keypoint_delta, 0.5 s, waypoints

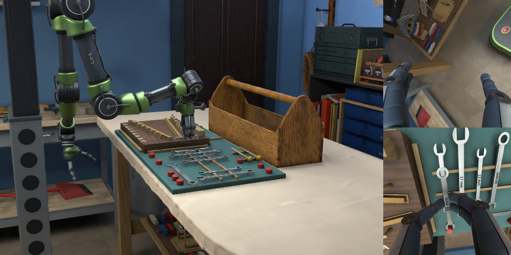R -19 479 1853, 3 100 -5, 36 -6 -93, 5, tips 0 -12 145, 12 9 147, -12 10 147. L -573 783 2321, 49 84 22, -52 49 -70, 126, tips 0 75 145, 12 -74 147, -12 -74 147. Base. Camera 1528, 0 23 97, 100 0 0

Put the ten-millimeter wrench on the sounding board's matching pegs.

R448489593501499497497500506t500515493i500487494m500488495 L500500500500500500500500500 B500500500
